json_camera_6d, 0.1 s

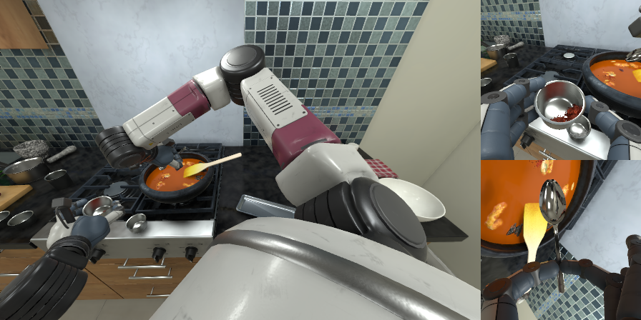R -233 -22 585, 12 2 99, -56 -82 9, 0, tips 0 -12 129, 23 87 141, 0 6 131, -23 87 140. L -388 132 438, -42 -27 87, 91 -14 40, 58, tips 0 37 145, 23 -28 146, 0 -38 147, -23 -33 147. Camera 1471, 0 -82 -57
{"right": {"position": [-0.233, -0.022, 0.585], "rotation": [-0.817, 0.569, 0.088, -0.563, -0.822, 0.089], "gripper": 0.000, "thumb": [0.000, -0.012, 0.129], "index": [0.023, 0.087, 0.141], "middle": [0.000, 0.006, 0.131], "ring": [-0.023, 0.087, 0.140]}, "left": {"position": [-0.388, 0.132, 0.438], "rotation": [-0.011, -0.955, -0.298, 0.906, -0.135, 0.400], "gripper": 0.058, "thumb": [0.000, 0.037, 0.145], "index": [0.023, -0.028, 0.146], "middle": [0.000, -0.038, 0.147], "ring": [-0.023, -0.033, 0.147]}}

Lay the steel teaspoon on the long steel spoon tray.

{"right": {"position": [-0.219, -0.013, 0.580], "rotation": [-0.877, 0.475, 0.063, -0.445, -0.856, 0.265], "gripper": 0.000, "thumb": [0.000, -0.009, 0.128], "index": [0.023, 0.087, 0.141], "middle": [0.000, -0.001, 0.126], "ring": [-0.023, 0.087, 0.140]}, "left": {"position": [-0.359, 0.141, 0.452], "rotation": [-0.014, -0.960, -0.280, 0.935, -0.112, 0.336], "gripper": 0.042, "thumb": [0.000, 0.027, 0.144], "index": [0.023, -0.029, 0.146], "middle": [0.000, -0.027, 0.145], "ring": [-0.023, -0.029, 0.146]}}
